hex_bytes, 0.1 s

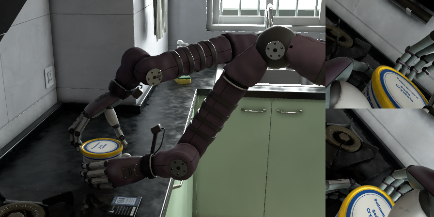R -174 499 1162, -2 100 -2, -97 -2 -25, 111, tips 15 -23 138, 22 103 140, 3 103 140, -13 97 136, -27 99 121. L -170 548 1153, -56 31 77, 81 0 58, 99, tips 15 18 139, 21 -96 141, 5 -95 142, -12 -94 137, -28 -93 121. Camera 611, 0 32 95, 100 1 0

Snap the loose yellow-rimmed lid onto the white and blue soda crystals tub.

8008057B58008008002898007BB80180082780680081480680780F7FA8008008007FA7F9804800800800433800800800800800800800800800800800800800800800
